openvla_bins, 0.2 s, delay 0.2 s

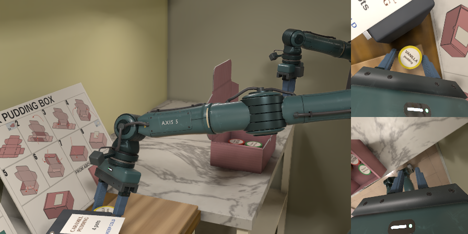R 406 -75 1621, -2 96 29, 66 -20 73, 30. L -160 223 1033, -29 96 6, -64 -24 73, 67. Base. Camera 549, 1 -96 -29

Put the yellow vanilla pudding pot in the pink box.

128 128 128 128 128 128 70 128 128 128 128 128 128 142 128 128 128
